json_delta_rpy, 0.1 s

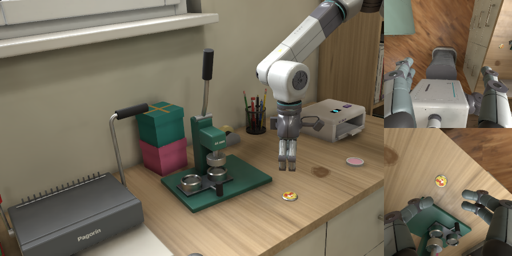R 417 -543 114, 0 0 -100, 78 62 0, 49, tips 0 -35 132, 12 32 131, -12 32 131. L 412 -53 514, 0 0 -100, 0 -100 0, 126, tips 0 75 145, 12 -74 147, -12 -74 147. Camera 1069 34 573, -50 -79 -37, -82 56 -9

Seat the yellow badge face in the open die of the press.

{"right": {"position": {"x": -5.9, "y": -2.7, "z": -13.5}, "rotation": {"roll": -0.1, "pitch": 0.0, "yaw": -2.6}, "grip": 0.36, "thumb": {"thumb_x": 0.0, "thumb_y": -0.2, "thumb_z": 2.4}, "index": {"index_x": 0.0, "index_y": -1.8, "index_z": -0.9}, "middle": {"middle_x": 0.0, "middle_y": -1.8, "middle_z": -0.9}}}
